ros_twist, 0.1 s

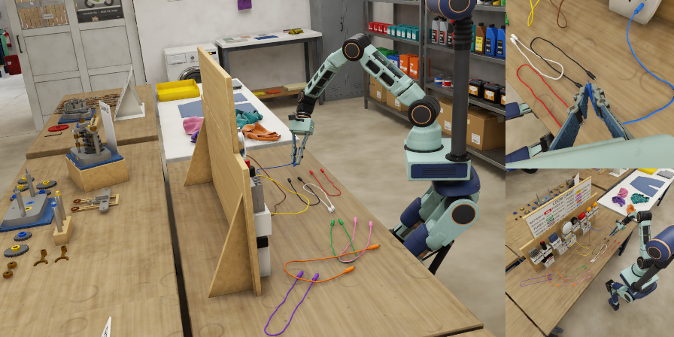R 552 -63 77, 15 55 -82, 97 -24 2, 10. Base. Camera 219 2096 855, 22 -91 -34, -97 -20 -10

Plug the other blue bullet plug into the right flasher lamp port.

twist: {linear: {x: 0.116, y: 0.004, z: 0.170}, angular: {x: -0.03, y: -0.11, z: -0.69}}
gripper: {position: 0.000}
cmd_vel: {linear: {x: 0.000, y: 0.000}, angular: {z: 0.00}}
